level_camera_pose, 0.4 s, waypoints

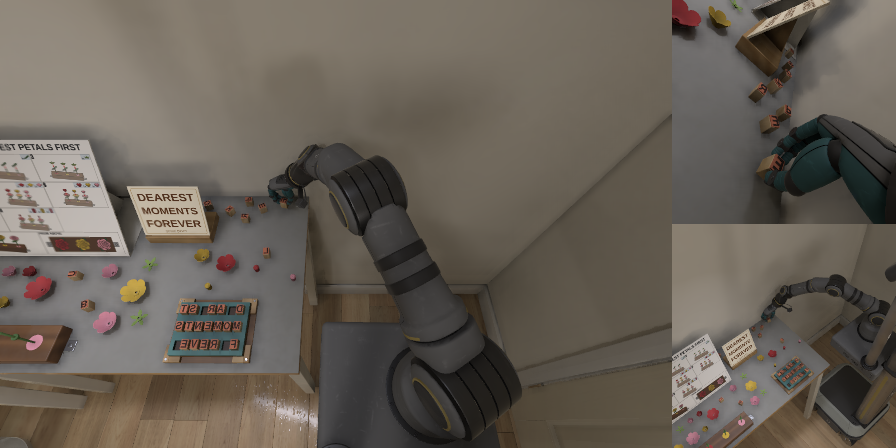R -146 701 530, 2 100 6, -94 0 34, 16, tips 12 26 105, 20 54 106, 5 55 105. Base. Head 1 57. Camera 737, 0 84 54, 100 0 0
R464675382502600506406500534016t500500500i500500500m500500500 B500500500 E500500

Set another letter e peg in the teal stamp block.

R460663366503600505420499560001t502514495i499491498m499494497 E500499
